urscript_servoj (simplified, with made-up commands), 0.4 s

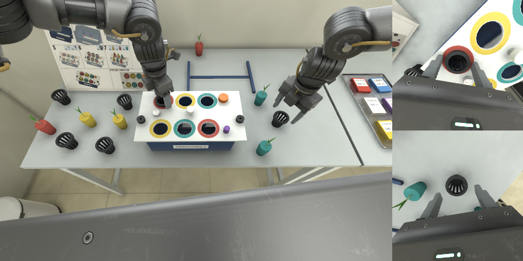R joints 108 52 -125 120 -67 0 38, 435 -367 935, 0 0 -100, -90 -44 0, 75. L joints 103 5 -115 90 -67 13 -67, 534 61 955, 1 0 -100, -88 -47 0, 66. Torso joints 766. Base. Camera 116 -8 1444, 49 -6 -87, -12 -99 0
right: servoj([1.8889, 0.9159, -2.1845, 2.0877, -1.1673, -0.0027, 0.6561])
right: rq_move(81)
left: servoj([1.7934, 0.0909, -2.0019, 1.5624, -1.1609, 0.2193, -1.1767])
left: rq_move(101)
set_torso([0.766])
set_base([0.000, 0.000, 0.0000])

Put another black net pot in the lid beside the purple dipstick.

right: servoj([1.8289, 0.9091, -2.1902, 2.0480, -1.1322, -0.0413, 0.6247])
set_base([0.000, 0.000, -0.0002])
